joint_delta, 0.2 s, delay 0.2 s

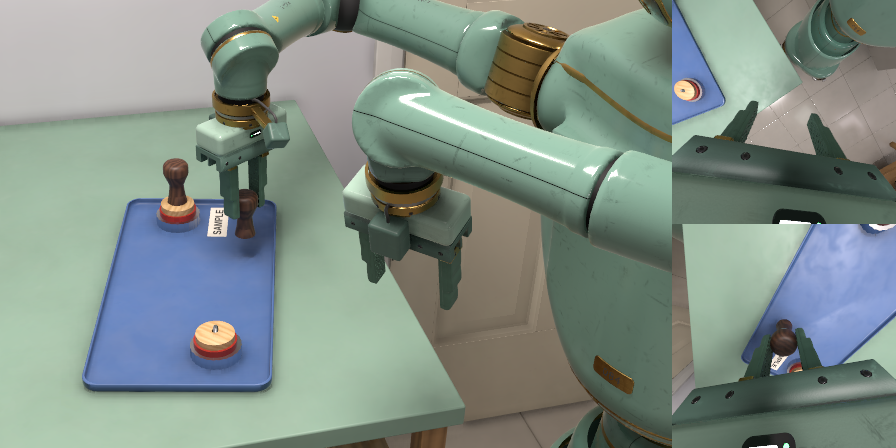R joints 117 84 -98 117 -124 117 -106, 414 -415 89, -1 1 -100, 99 17 -1, 32. L joints 124 3 -95 80 -88 107 -116, 440 -64 182, -23 -9 -97, -38 93 0, 70. Torso joints 232. Base. Camera 1018 554 775, -52 -67 -53, -80 60 3

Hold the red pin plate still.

R549388447457551458345469 L339530573453553336783500 B500500500
